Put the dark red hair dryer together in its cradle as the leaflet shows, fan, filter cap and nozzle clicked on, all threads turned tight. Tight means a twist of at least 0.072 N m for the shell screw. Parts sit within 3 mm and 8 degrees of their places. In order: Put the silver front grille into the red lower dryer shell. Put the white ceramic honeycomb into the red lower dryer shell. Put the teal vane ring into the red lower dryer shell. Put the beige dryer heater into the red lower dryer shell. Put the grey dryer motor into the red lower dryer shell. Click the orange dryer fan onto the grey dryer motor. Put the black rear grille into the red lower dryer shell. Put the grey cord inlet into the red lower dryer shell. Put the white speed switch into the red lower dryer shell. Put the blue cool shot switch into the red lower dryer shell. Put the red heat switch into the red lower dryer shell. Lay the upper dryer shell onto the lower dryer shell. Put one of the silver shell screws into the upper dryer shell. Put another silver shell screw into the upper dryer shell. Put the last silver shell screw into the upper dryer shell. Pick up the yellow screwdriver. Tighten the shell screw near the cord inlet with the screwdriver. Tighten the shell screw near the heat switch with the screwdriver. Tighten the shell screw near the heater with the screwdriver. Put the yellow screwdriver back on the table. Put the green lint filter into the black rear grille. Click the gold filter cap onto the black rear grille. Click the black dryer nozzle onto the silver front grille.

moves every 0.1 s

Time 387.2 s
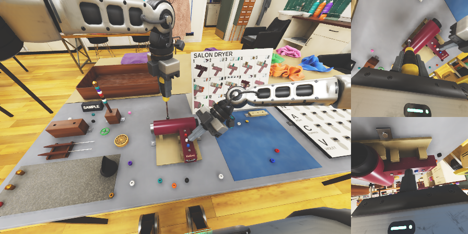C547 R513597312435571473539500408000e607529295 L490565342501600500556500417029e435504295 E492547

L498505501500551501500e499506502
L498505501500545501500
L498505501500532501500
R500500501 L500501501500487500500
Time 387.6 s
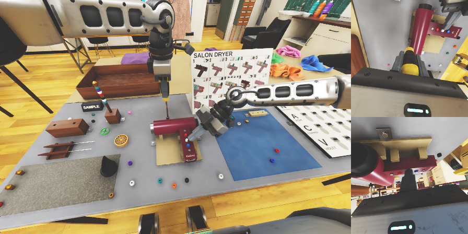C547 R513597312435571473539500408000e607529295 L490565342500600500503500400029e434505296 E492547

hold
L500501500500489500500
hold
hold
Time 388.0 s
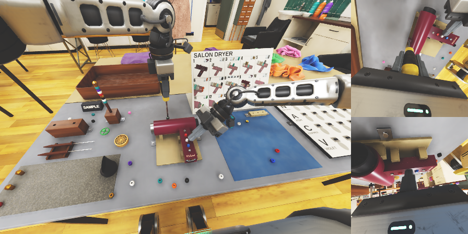C547 R513597312435571473539500408000e607529295 L490565341500600500523500403029e434505295 E492547

R499502499 L500500501
R499503498 L500499501
R499503498 L500498501500498500500
L500497501500497500500
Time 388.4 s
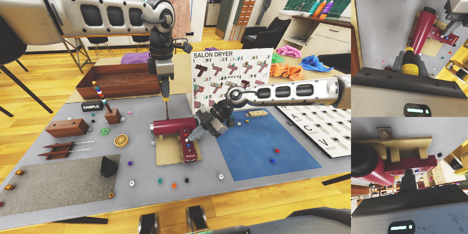C547 R513597312435571473539501408000e607529295 L490565342500600499523499403029e434505295 E492547

L500496500501496500500
L500495500501495500500
L500495501501495500500
L499495501500495500500
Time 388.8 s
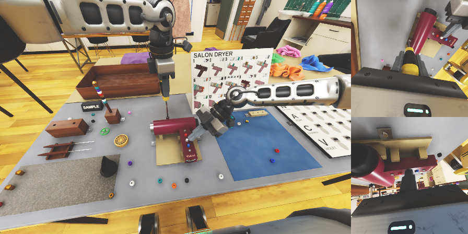C547 R513596312435571473539501408000e607529295 L490564341500600499528499404029e435504295 E492547

L499496501501495500500
L499496501501496500500
L499495501501496500500
L500494501501496500500
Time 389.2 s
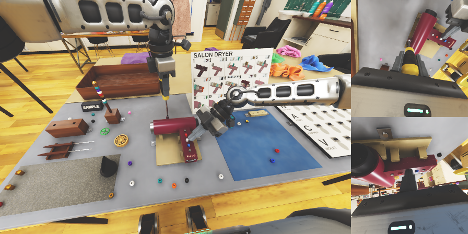C547 R513596312435571473539500408000e607529295 L490563341501600499533499405029e434504295 E492547

hold
hold
hold
L499502501
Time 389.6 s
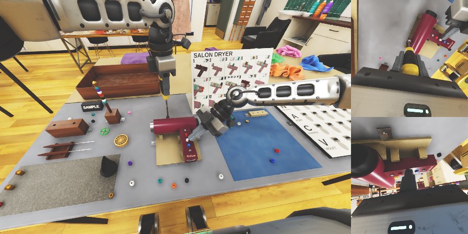C547 R513596312435571473539500408000e607529295 L490563341501600499534499406029e434504295 E492547

L499506501
L499505501501503501500
L499500500501506500500
L500499499500506500500
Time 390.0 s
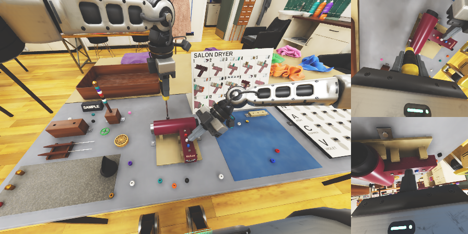C547 R513597312435571473539501408000e607529295 L490564342501600501531500405029e434504295 E492547

L500499500499505500500
L501499500499505500500
L500498500500505500500
L500498499500505500500
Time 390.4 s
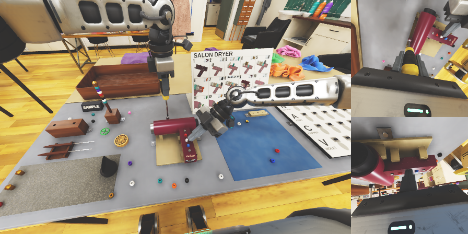C547 R513597312435571473539501408000e607529295 L490563342501600500524500403029e434504295 E492547

L500498500500504500500
L500498500500503500500
L500497500500503500500
hold
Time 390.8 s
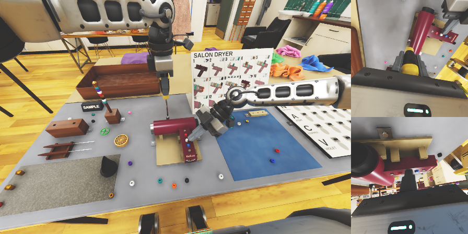C547 R513597312435571473539501408000e607529295 L490562342501600500518500402029e434504295 E492547

hold
hold
L500489500500498500500
L499480498501495499500
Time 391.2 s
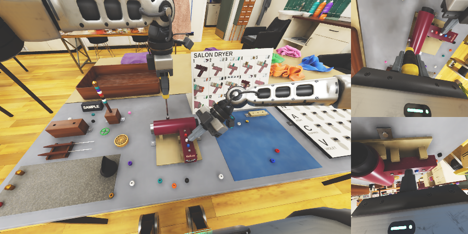C547 R513597312435571473539501408000e607529295 L490561342501600500519500402029e434504295 E492547

L499482493503485497500
L498492489504474496500
L498497486504468494500
L498498485503467493500e480485488
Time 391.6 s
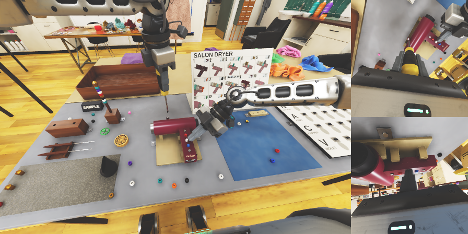C547 R513597312435571473539501408000e607529295 L489556337505600506550503413029e428498291 E492547

L497497486503467492500
L498498486502467492500
L498498486502467491500
L498498485501467490500
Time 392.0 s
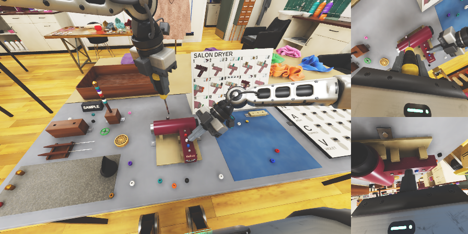C547 R513597312435571473539501408000e607529295 L489555331512598515584498446029e420493286 E492547

R499498499 L498497485501468489500
R499491499 L498498486500468489500
R497477501499498501500 L497498486499468488500e488486483
R494466503499495501500 L498497485499468488500e489485482
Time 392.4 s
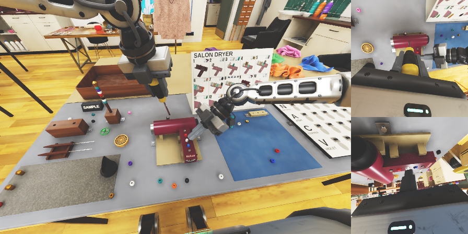C547 R513592312435570472540500408000e607527295 L488554325520595523598482491029e414488279 E492547

R486458507498489502500 L498497485498468487500e489488483
R479452510496483503500 L498498485498469486500e489489483
R474448513495480504500 L497498486497470485500e490489482
R473447514495480505540 L497497485497470485500e491489482
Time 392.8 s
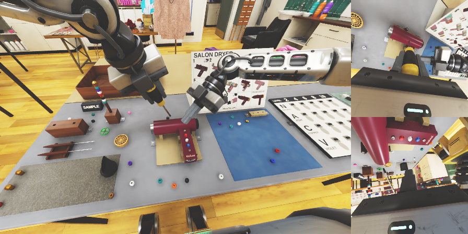C547 R505572316440566455559498419000e597522302 L487553319526591531586463534029e410482272 E492547

R474448513495481507540 L498497485496470485500e492489482
R475450512494482508535 L498498486496472485500e494489483
R481461509495486507500 L499498489497478487500
R487475506497491505500 L499498493498486491500
